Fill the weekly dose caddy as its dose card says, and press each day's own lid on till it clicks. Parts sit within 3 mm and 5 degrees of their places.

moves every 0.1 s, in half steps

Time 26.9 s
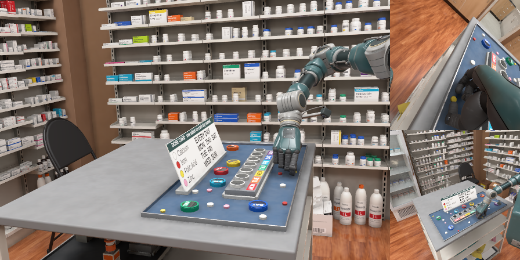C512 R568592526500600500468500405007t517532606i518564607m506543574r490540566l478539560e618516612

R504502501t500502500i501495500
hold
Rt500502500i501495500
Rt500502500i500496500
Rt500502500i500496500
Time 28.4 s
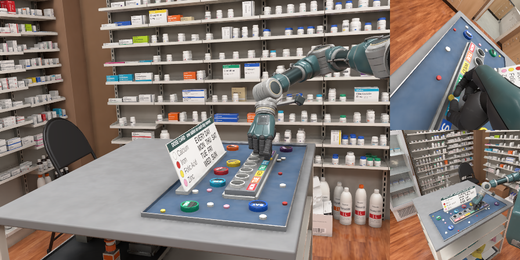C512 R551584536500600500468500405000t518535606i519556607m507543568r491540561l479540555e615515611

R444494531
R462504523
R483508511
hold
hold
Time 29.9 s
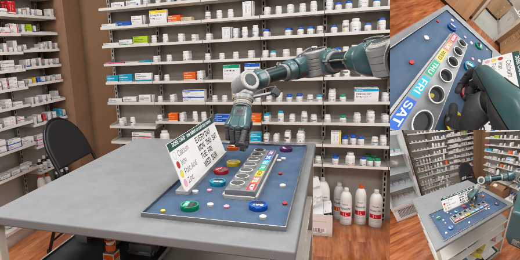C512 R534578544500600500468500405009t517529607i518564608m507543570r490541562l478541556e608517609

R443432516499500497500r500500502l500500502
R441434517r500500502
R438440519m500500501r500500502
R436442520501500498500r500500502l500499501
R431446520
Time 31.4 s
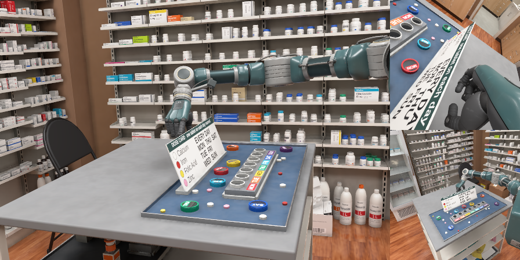C512 R491574556512599495468500405012t517528606i518566608m507543574r490540566l479539560e571522584

R537576485495500483500
R537564485495500485500
R532548488496500488500e502518494
R520526492
hold
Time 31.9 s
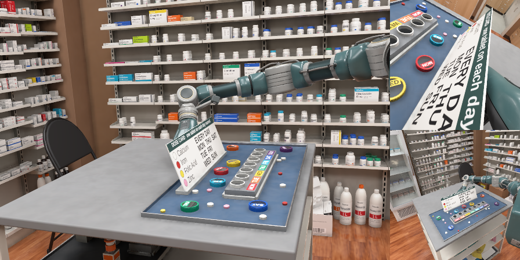C512 R498587554523597492468500405012t517528606i518566608m507543574r490540566l479539560e572528584

R503500497500500500500
R503496499
R503498499
R505506498
R508514496
R508520494
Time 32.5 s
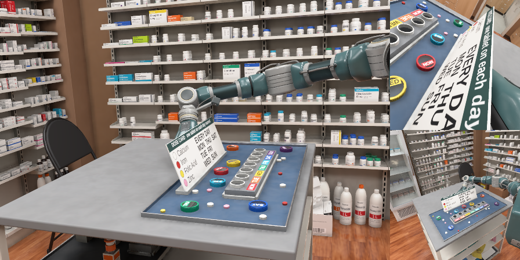C512 R498588554523597492468500405012t517528606i518566608m507543574r490540566l479539560e572529584

R508522496
R508520496
R507514498
R505508498
Rt500500501
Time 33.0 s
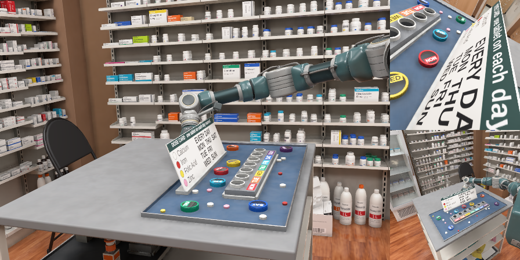C512 R499592553522597492468500405012t517528606i518566607m507543574r490540566l479539560e573530584

hold
hold
R505502498t500505501i500495501
R505500498
Ri500495500
Ri501494500
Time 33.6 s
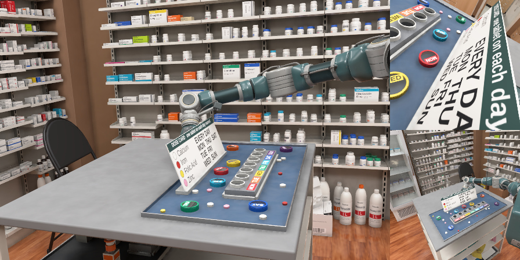C512 R499592554522597492468500405007t518531607i518562608m507543574r490540566l479539560e573530584

Ri501494500
Rt500503500i501495500
Rt500503500i501495500
Rt500504500i501495500
Rt500501499i500498499
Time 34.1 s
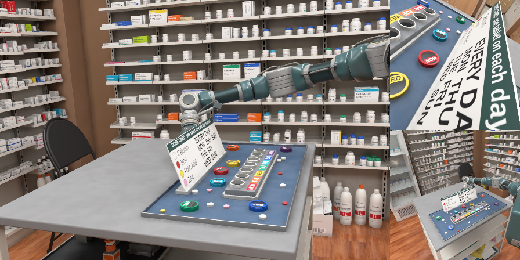C512 R499592554522597492468500405001t518533607i519555609m507543574r490540566l479539560e573530584

Rt500503498i500497497m500500497r500500497l500500498
Rl501500497
R503498497t500505498i501495497m500500497r500500497
R503496497499500497500i501495498m500500497r500500497l501501497
R506496496
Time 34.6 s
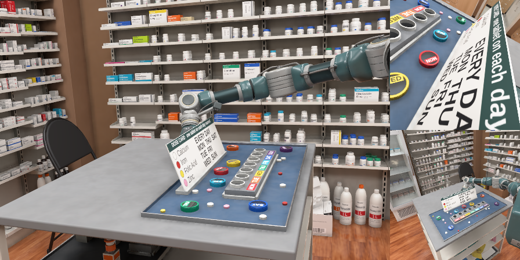C512 R499592553523597492468500405000t518534606i519555608m507543570r490540563l479539557e573530584

R508496496499500497500m500500497r500500497l500500498
Rt500502499i500497499m500500497r500501497l500500498
Rm500501498r500501498l500501499
hold
Rm500500501r500501501
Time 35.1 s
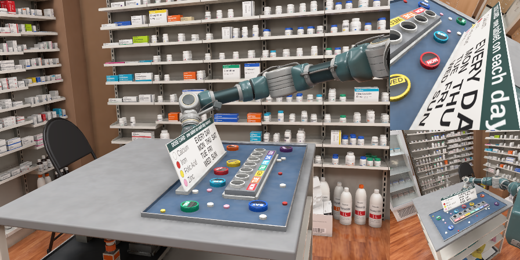C512 R500592553524597491468499405000t518534606i519554608m507544567r490541559l479540554e573530584

hold
hold
Rt500501500i500499500
Rt500499500i500499500m500500499r500500499
R501496498i500501500
Rt500498500i500502500
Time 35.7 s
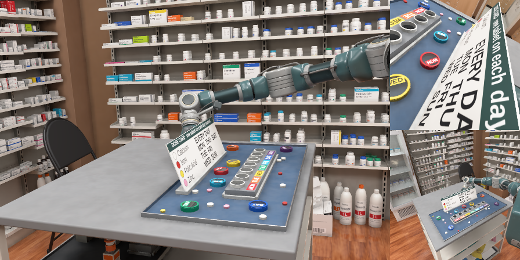C512 R500592553524597491468499405000t518534606i519554608m507544567r490541560l479540554e573530584

R498496499501500503500t500497500i500503500
R497498501502500505500t500495500i499508500m500500502r500500502l500499501
R497502501502500507500t500493500i499510500m500500505r500499504l500498503
R500506500502500505500t500497500m500500506r500499505l500499504
R503506499r500499503l500500504
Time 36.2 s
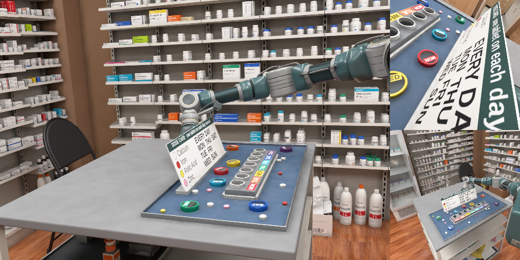C512 R499592554521597492468499405012t518527606i518564608m507543571r491540563l479539557e573530584

R503506499m499500503r500500502l500500502
R503506499r500500502l500500501
Rt498500501i499501500
hold
hold
R501502498499500502500t499505500i500495500
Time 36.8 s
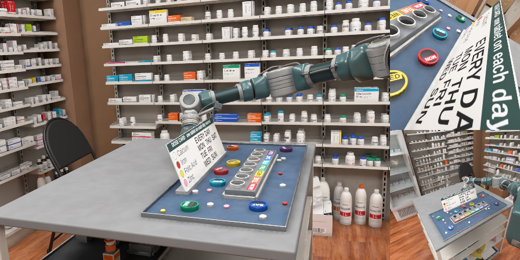C512 R499592554521598493468500405011t518528606i517566608m506543574r491540566l478539559e573530584

R501500498501500503500
hold
R501502498499500502500i501495500
Ri501495500
Rt499503500i501495500
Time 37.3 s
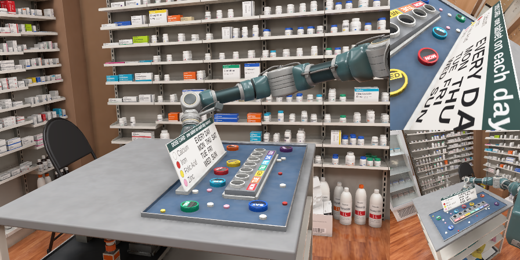C512 R498592554519598494468500405005t519531607i519559608m506543574r491540566l478539559e574530585

Rt498504500i500495500
Ri500495500
Rt498504500i500495500
Rt499500499i500499499
R501502496t499503498i501497498m500500499r499500499
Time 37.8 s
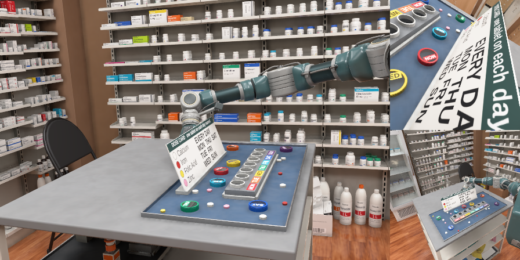C512 R498592554519598493468500405002t519532607i519556608m506543574r491540566l478539559e574530585

R501500496t499504497i501496497m500500497r500500497l501500497
R501494496r500500497
R501488496499500497500t499504498m500500497r500500497
R501484496m500500497r500500497l501501498
R501482498t500502499m500500497r500500497l500500498
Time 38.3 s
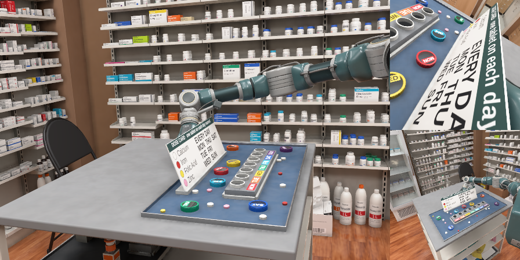C512 R498590554520598493468500405001t518534606i519556608m506543569r490540562l479540555e573530585

R500482500i500497498m500500497r500501498l500501498
Rm500501499
R503494497l500501500
R503498497
hold
R501496498
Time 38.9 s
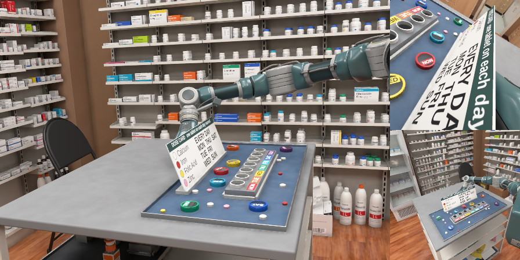C512 R498588554520598493468500405001t518534607i519556608m506544567r490541560l479541554e573529585

R495486502501500503500
R487472506502500507500
R477452511504500512500
R471438515505502515500e490468499
R472424518505502515500
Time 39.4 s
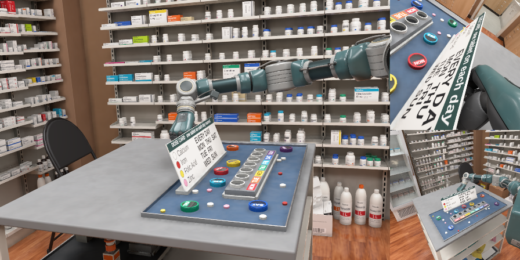C512 R492580557513599495467500405001t518534607i519556608m506544567r490541560l479541554e572525585

R479418516506502513500
R494414511505500510500
R511412506504500508500
R531416502
R549428498
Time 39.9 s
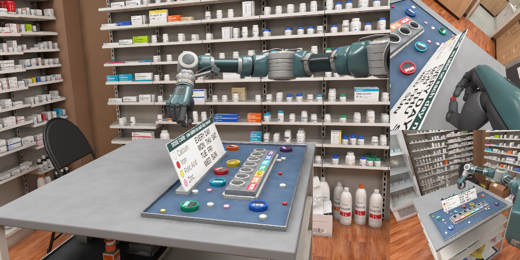C512 R491558560505600498467500406001t518534607i519556608m506544567r490541560l479541554e575516590

R568456492499500497500e550482545
R579482486498500495500
R584512485496500492500
R582530484496498492500
R579544486
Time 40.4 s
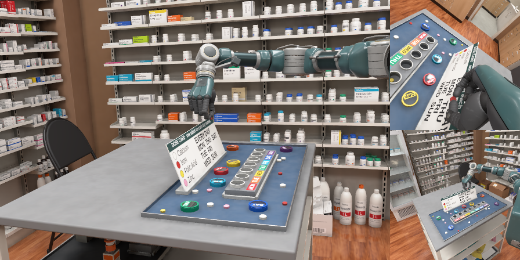C512 R509555558508600497467500406001t518534607i519556608m506544567r490541560l479541554e591515601

R575548486498500495500
R572552487496500492500i500497499
R570554487496500492500
R570556489498500493500
R570556489498500493500
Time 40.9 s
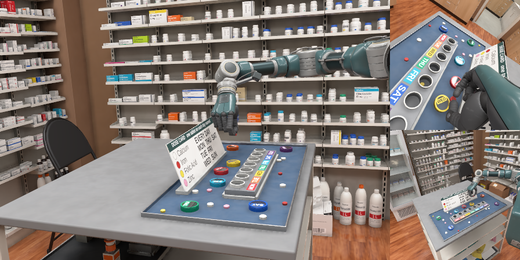C512 R529570555514599495467500405001t518534607i519556608m506544567r490541560l479541554e605517608

R567554490498498493500
R563554488498498493500
R552546491498500495500
R541534493497500497500
R523518495
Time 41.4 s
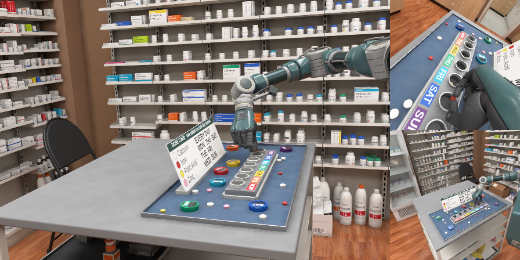C512 R543581553519598494468500405001t518534607i519556608m506544567r490541560l479541554e613517611

hold
hold
hold
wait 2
R503496497
hold
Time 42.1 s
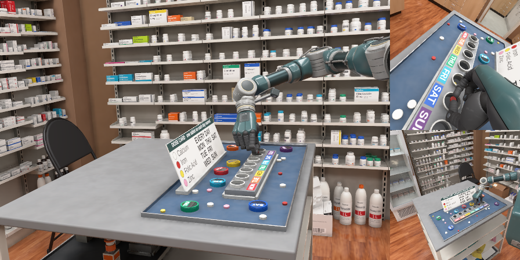C512 R545583553520598493468499405001t518534607i519556608m506544567r490541560l479541554e613517611

hold
hold
R502504501t500501499i500498499
R500510500t501500500i500499500
Rt500499500i500501500
R500496500t500498500i500502500
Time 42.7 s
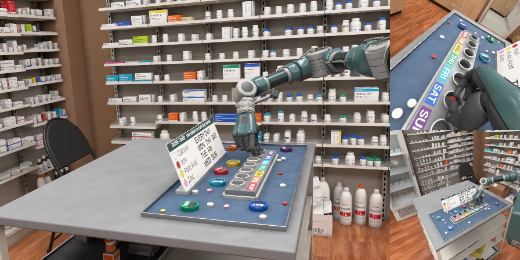C512 R545584553520598493468499405001t519534606i519556608m506544567r490541560l479541554e613517611

R490480509t499496500i499506500m500500501r500500501l500500501e494490500
R478464520501502503500t499492500i499511499m500500502r500500502l500499502e492490497
R464450530t499493501i499510499m500500502r500499504l500499504
R457442538503502503500t499496500m500500502r500499504l501498503
R449434542502500505500m500499505r500500502l501499502
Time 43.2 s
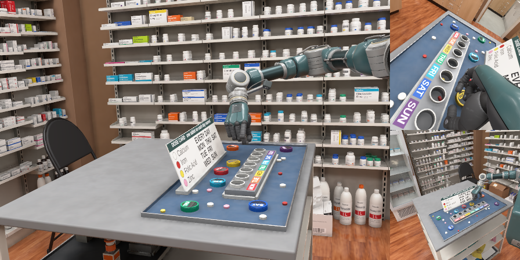C512 R537575559518598494467500406016t517525607i517568607m506544570r490540564l479539558e611516610

R449436542502502505500r500500502l500500502
R449440543502502505500m500500503
R447442547502502505500
R445446548502504505500
R442452550502504505500
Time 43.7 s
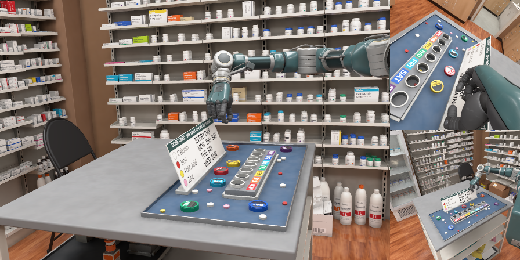C512 R523560572513599495465500406016t517525606i517568607m506544574r491540566l478539560e602515607

R439458553503504503500
R438470555501506503500
R438488556501506503500e432494463
R442510556501506503500e430496458
R454540545502508501500e436506460
